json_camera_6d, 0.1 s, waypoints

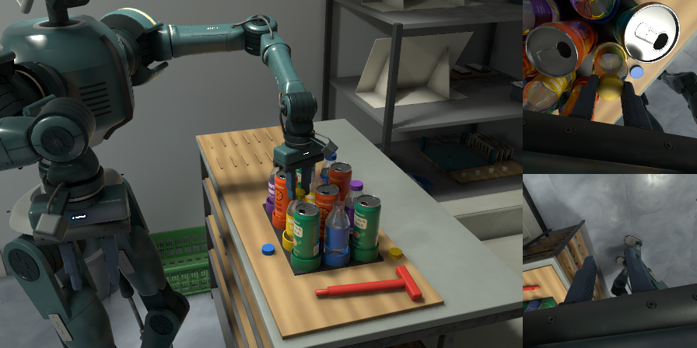R -219 134 681, 2 89 46, -97 13 -20, 36. L 87 41 1202, 2 89 45, -82 28 -50, 30. Base. Camera 763, -2 -89 -46
{"right": {"position": [-0.219, 0.134, 0.681], "rotation": [0.232, 0.446, -0.864, -0.972, 0.128, -0.195], "gripper": 0.036}, "left": {"position": [0.087, 0.041, 1.202], "rotation": [0.567, 0.363, -0.740, -0.823, 0.275, -0.496], "gripper": 0.030}, "base": [0.000, 0.000, 0.000]}

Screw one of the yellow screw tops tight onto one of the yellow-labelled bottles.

{"right": {"position": [-0.216, 0.134, 0.681], "rotation": [0.233, 0.442, -0.866, -0.972, 0.126, -0.197], "gripper": 0.036}, "left": {"position": [0.086, 0.054, 1.212], "rotation": [0.562, 0.380, -0.735, -0.827, 0.272, -0.492], "gripper": 0.001}, "base": [0.000, 0.000, 0.000]}
